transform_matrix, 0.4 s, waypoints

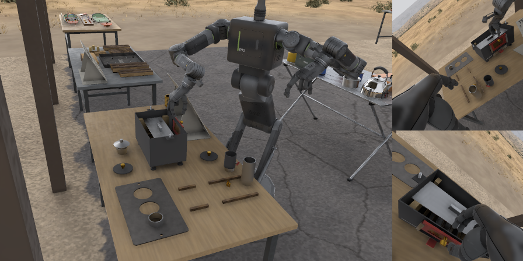R 557 -87 219, -9 4 -99, 85 -52 -10, 29, tips 15 25 125, 24 69 126, 7 69 125, -10 40 66, -22 40 59. L 407 435 421, -2 -7 -100, -85 53 -2, 96, tips 15 12 123, 24 -105 124, 6 -106 125, -10 -40 67, -22 -39 60. Base. Camera 1707 863 883, -72 -52 -45, -61 79 4
right matrix: 0.524 0.846 -0.093 0.557 0.851 -0.523 0.043 -0.087 -0.012 -0.102 -0.995 0.219; gripper: 0.029; thumb: 0.015 0.025 0.125; index: 0.024 0.069 0.126; middle: 0.007 0.069 0.125; ring: -0.010 0.040 0.066; little: -0.022 0.040 0.059
left matrix: -0.531 -0.847 -0.019 0.407 -0.845 0.531 -0.072 0.435 0.071 -0.023 -0.997 0.421; gripper: 0.096; thumb: 0.015 0.012 0.123; index: 0.024 -0.105 0.124; middle: 0.006 -0.106 0.125; ring: -0.010 -0.040 0.067; little: -0.022 -0.039 0.060
base: 0.000 0.000 0.000

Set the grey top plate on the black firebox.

right matrix: 0.524 0.846 -0.092 0.557 0.851 -0.523 0.044 -0.087 -0.011 -0.101 -0.995 0.219; thumb: 0.015 0.024 0.125; middle: 0.007 0.068 0.125; ring: -0.010 0.040 0.065
left matrix: -0.703 -0.711 -0.001 0.448 -0.711 0.703 -0.002 0.344 0.002 -0.001 -1.000 0.444; index: 0.024 -0.106 0.124; middle: 0.005 -0.106 0.125; little: -0.021 -0.039 0.060
